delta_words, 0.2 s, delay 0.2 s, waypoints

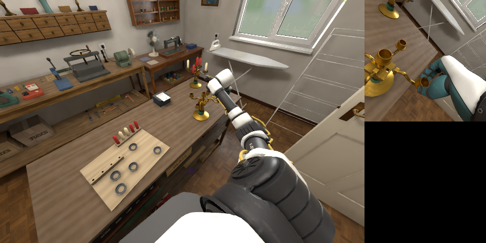R 250 485 684, 1 100 1, 46 -1 89, 19, tips 16 30 126, 21 65 127, 3 62 128, -10 40 66, -21 39 60. Base. Head -37 46. Camera 696, 0 72 69, 100 0 0

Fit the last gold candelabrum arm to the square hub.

R left 9 down 4 away 6 tipaway 0 close 15t500524492i499488497m501490496r500501499l501499499 B500500500 E500500
